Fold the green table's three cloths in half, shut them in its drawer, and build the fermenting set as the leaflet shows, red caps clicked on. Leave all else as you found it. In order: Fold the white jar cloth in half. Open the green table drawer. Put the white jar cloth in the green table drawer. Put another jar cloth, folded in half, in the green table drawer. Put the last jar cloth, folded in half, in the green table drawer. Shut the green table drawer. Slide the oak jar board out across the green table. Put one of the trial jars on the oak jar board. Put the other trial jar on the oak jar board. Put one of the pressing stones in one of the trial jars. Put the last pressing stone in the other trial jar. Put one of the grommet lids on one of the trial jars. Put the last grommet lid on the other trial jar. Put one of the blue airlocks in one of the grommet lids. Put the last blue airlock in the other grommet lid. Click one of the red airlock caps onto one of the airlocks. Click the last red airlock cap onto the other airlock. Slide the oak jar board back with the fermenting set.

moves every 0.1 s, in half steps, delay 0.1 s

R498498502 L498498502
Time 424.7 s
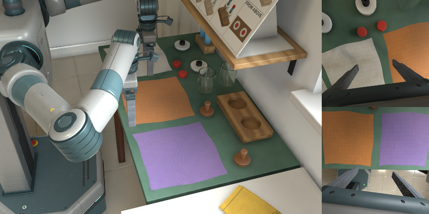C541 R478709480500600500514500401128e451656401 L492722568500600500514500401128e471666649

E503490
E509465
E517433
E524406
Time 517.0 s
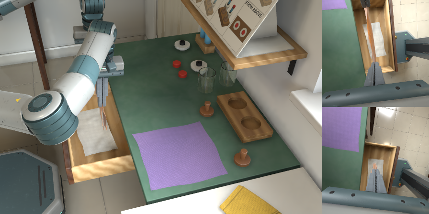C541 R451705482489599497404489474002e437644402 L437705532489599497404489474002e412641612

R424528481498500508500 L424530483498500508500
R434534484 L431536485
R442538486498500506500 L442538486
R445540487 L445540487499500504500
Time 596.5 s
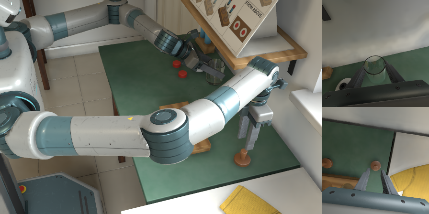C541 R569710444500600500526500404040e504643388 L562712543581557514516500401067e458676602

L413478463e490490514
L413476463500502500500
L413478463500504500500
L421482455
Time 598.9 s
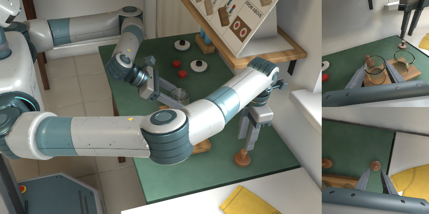C541 R569710444500600500526500404040e504644388 L526709492582557502502500400067e474675575

L498498499
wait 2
L498500501
L498506501
L497510503
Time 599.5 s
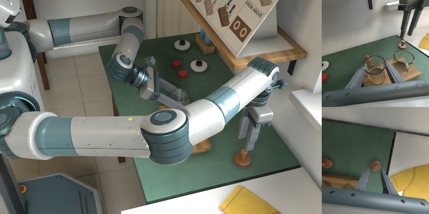C541 R569710444500600500526500404040e504644388 L526710492582557502502500400067e474675575

L497510503
L497510503
L498510501
hold
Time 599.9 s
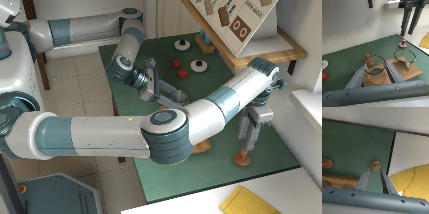C541 R569710444500600500526500404040e504644388 L526712492582557502502500400067e474677575

hold
hold
hold
L498502501
L498506501e499498504
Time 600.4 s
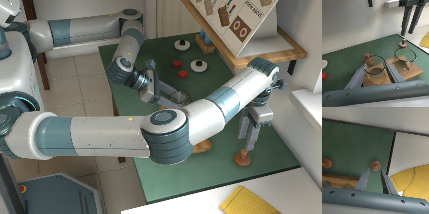C541 R569710444500600500526500404040e504644388 L526713492582557502502500400067e474677575

L498508501e499500504
L498508501e499502504
Le499504504
hold
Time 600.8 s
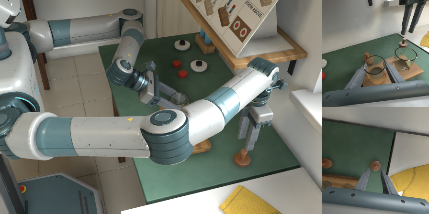C541 R569710444500600500526500404040e504644388 L526714492582557502502500400067e474677575

hold
hold
L498502501
L498504501
L498506501
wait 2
L498504501
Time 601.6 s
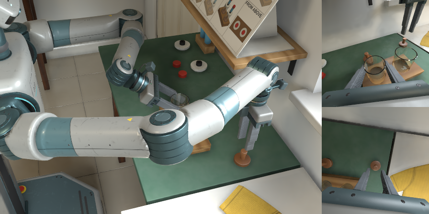C541 R569710444500600500526500404040e504644388 L526715492582557502502500400067e474678575

L498504501500500500517
L498502501
L498500501
hold
hold
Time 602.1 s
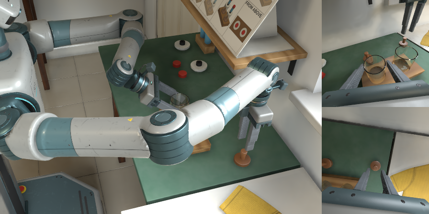C541 R569710444500600500526500404040e504644388 L526715492582558502502500400084e474678575

hold
hold
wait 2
L481482501
L465466501
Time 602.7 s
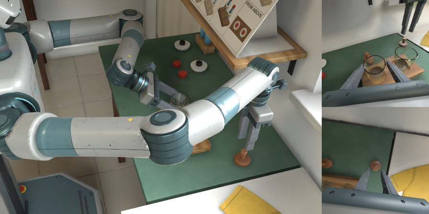C541 R569710444500600500526500404040e504644388 L526715492582557502502500400084e474678575

L452454500
L446450500
L444450500e503446490
L447452507499500502495e498426501
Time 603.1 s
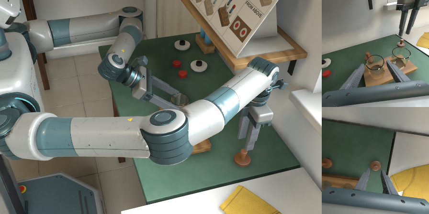C541 R569710444500600500526500404040e504644388 L518707492582557502502500400084e474673574

L457462536500500508500e478402536
L470478575500498516495e457418578
L479490604499498520500e438446610
L482494617498500524496
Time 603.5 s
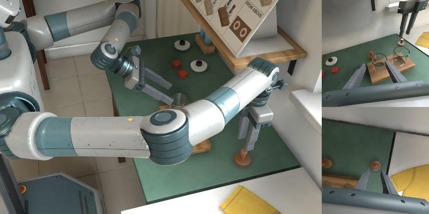C541 R569710444500600500526500404040e504644388 L513703498579561502502500400074e472662578

L483496620499500527500
L483496620499500527495
L483498620500500525500
L485496620500500525495
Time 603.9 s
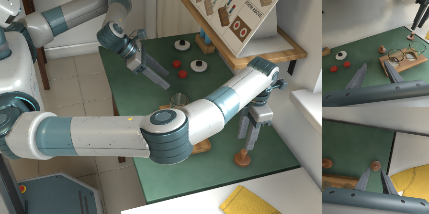C541 R569710444500600500526500404040e504644388 L510703517570572502502500400065e460658598

L485496622500500525500e404496599
L487496621500500525497
L495502621498498524500
L506508619498496522500
